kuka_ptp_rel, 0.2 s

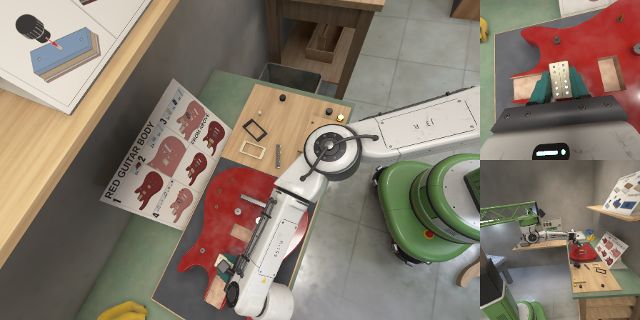R joints 8 74 -95 62 -146 78 95, 982 181 935, 59 -33 -74, -49 -87 0, 37. Torso joints 528. Base. Camera 804 160 1678, 13 -37 -92, -98 8 -18

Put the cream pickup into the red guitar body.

PTP_REL {A1 -0.28, A2 -0.41, A3 -0.10, A4 -0.58, A5 -0.27, A6 -0.41, A7 0.13}
GRIP(0.0)
